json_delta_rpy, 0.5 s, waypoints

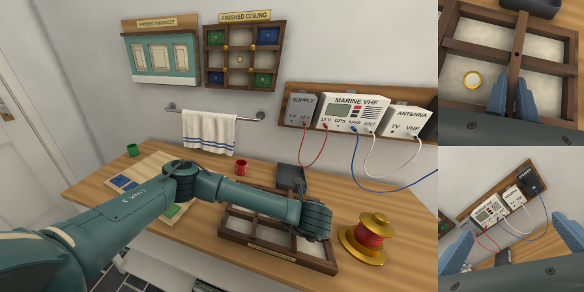R 345 -437 408, 100 4 -7, 1 -92 -40, 110. L 508 -74 51, 64 1 -77, 2 -100 0, 13. Base. Head 21 30. Camera 114 32 501, 81 31 -50, 35 -94 0

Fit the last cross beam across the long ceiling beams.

{"left": {"position": {"x": 0.3, "y": -0.2, "z": -10.8}, "rotation": {"roll": 0.1, "pitch": 0.1, "yaw": 0.2}, "grip": 0.00}, "base": {"forward": 0.1, "left": 0.0, "turn_left": 0.0}}
